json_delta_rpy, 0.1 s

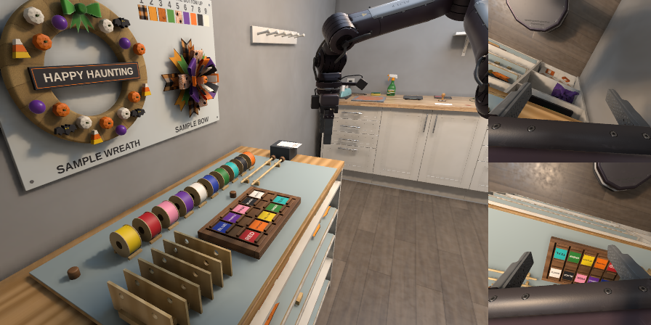R 356 -501 299, 0 0 -100, 0 100 0, 110. L 343 293 339, 0 0 -100, 0 100 0, 110. Base. Camera 456 316 527, 16 -92 -37, -99 -16 -3

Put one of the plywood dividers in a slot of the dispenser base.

{"right": {"position": {"x": 0.0, "y": -0.5, "z": 0.1}}, "left": {"position": {"x": -0.1, "y": -0.5, "z": -0.4}}}
